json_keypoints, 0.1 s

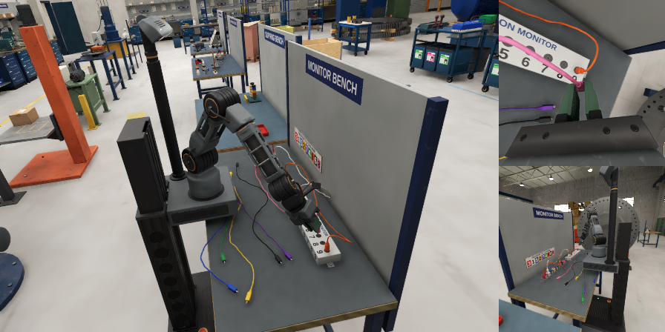R 410 -374 150, 53 -14 -84, 49 -76 43, 13. Base. Camera 104 -1137 853, 12 86 -49, 98 -18 -8
{"arm": {"points": [346.6, -357.4, 251.2, 401.8, -361.2, 143.5, 417.6, -386.2, 157.5]}, "base": [0.0, 0.0, 0.000]}

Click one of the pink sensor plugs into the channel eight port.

{"arm": {"points": [347.3, -354.6, 241.4, 410.8, -355.7, 139.1, 418.7, -372.7, 146.1]}}
